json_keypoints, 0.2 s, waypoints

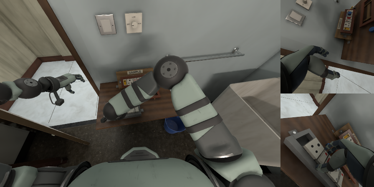R 399 106 888, 1 -3 -100, 98 19 1, 47, tips 12 2 104, 20 62 105, 0 61 105, -9 36 47. L 479 322 1041, 32 7 -94, -83 50 -25, 66, tips 12 0 104, 19 -79 105, 5 -79 105, -9 -34 55. Base. Head -3 54. Camera 128 -1 1432, 59 -3 -81, -5 -100 0
{"right": {"points": [397.9, 109.0, 1007.6, 366.5, 99.5, 887.5, 432.0, 112.1, 887.9], "thumb": [12.3, 2.4, 104.2], "index": [20.1, 62.4, 105.3], "middle": [0.5, 61.1, 105.4], "ring": [-8.6, 36.3, 46.8]}, "left": {"points": [440.6, 313.7, 1154.2, 443.3, 343.6, 1030.3, 515.2, 300.8, 1051.6], "thumb": [12.4, 0.2, 104.4], "index": [19.4, -78.6, 105.3], "middle": [5.2, -78.9, 105.4], "ring": [-8.6, -33.7, 55.5]}, "base": [0.0, 0.0, 0.000], "head": [-0.053, 0.940]}

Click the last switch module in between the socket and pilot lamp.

{"right": {"points": [397.5, 108.4, 1025.9, 360.7, 98.3, 905.7, 436.9, 113.3, 906.2], "thumb": [12.2, 0.5, 103.3], "index": [19.2, 73.4, 104.3], "middle": [1.5, 73.0, 104.4], "ring": [-8.6, 35.3, 50.8]}, "left": {"points": [440.3, 314.3, 1154.4, 442.7, 344.3, 1030.4, 514.4, 300.9, 1051.4], "thumb": [12.6, 0.5, 104.3], "index": [19.4, -78.4, 105.4], "middle": [5.0, -79.1, 105.4], "ring": [-8.5, -33.7, 55.6]}}
